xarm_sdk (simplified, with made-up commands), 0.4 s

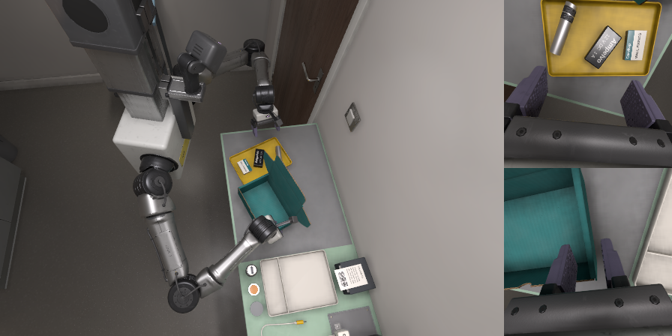R 493 -277 113, 34 25 -90, 59 -81 0, 33. L 404 139 183, 17 -33 -93, -89 -45 0, 94. Base. Camera 370 -533 1220, 0 42 -91, 99 13 6
right.set_servo_cartesian([492.8, -276.8, 112.9, -179.8, -25.3, 36.1])
right.set_gripper_position(303)
left.set_servo_cartesian([403.5, 139.3, 183.1, 179.9, -21.8, -63.0])
left.set_gripper_position(850)
base.move(0.0, 0.0, 0.0)

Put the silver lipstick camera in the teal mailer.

right.set_servo_cartesian([492.8, -276.2, 105.2, -179.9, -25.3, 36.2])
right.set_gripper_position(258)
left.set_servo_cartesian([403.6, 139.3, 183.2, 179.9, -21.8, -63.0])
base.move(0.0, 0.1, 0.0)
